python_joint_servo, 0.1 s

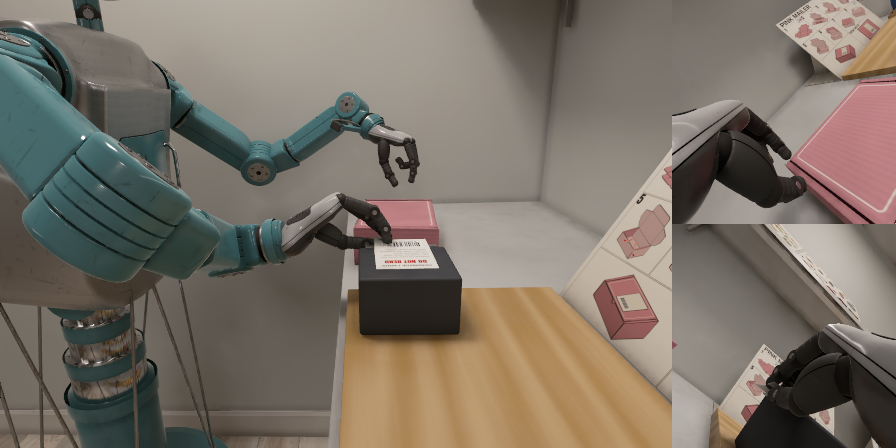R joints 73 44 -114 120 -49 -98 113, 533 -188 921, 90 -8 -44, 44 -4 90, 0, tips 15 42 124, 24 53 126, 6 54 125. L joints 52 22 -15 87 55 -73 -12, 633 170 939, 13 -29 -95, -80 53 -27, 13, tips 15 -27 124, 15 -67 125, 7 -43 74. Torso joints 258. Base. Camera 455 -767 1118, 3 96 -28, 100 -4 -4
right.servo_j([1.278, 0.766, -1.987, 2.089, -0.860, -1.713, 1.972])
right.gripper.move(0.000)
right.move_thumb(0.015, 0.042, 0.124)
right.move_index(0.024, 0.053, 0.126)
right.move_middle(0.006, 0.054, 0.125)
left.servo_j([0.902, 0.383, -0.268, 1.519, 0.959, -1.282, -0.213])
left.gripper.move(0.013)
left.move_thumb(0.015, -0.027, 0.124)
left.move_index(0.015, -0.067, 0.125)
left.move_middle(0.007, -0.043, 0.074)
torso.move(0.258)
base.move(0.000, 0.000, 0.000)

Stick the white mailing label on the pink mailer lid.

right.servo_j([1.280, 0.767, -1.987, 2.084, -0.906, -1.727, 1.968])
right.move_thumb(0.017, 0.052, 0.120)
right.move_index(0.022, 0.045, 0.122)
right.move_middle(0.005, 0.048, 0.122)
left.servo_j([0.997, 0.368, -0.301, 1.379, 1.057, -1.347, -0.353])
left.gripper.move(0.004)
left.move_thumb(0.016, -0.036, 0.122)
left.move_index(0.016, -0.057, 0.123)
